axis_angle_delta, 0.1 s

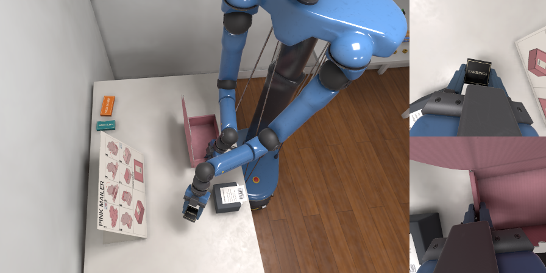R 414 -64 845, 28 -25 -93, -64 -77 1, 14. L 680 52 915, 49 13 -86, 26 -97 0, 53. Base. Camera 967 260 2180, -42 -27 -87, -62 79 5

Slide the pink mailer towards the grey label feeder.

right position: 0.5 0.5 0.1; rotation: 0.69 -0.45 0.57 0.2; gripper: 1.1
left position: 0.0 0.0 0.0; gripper: 4.9
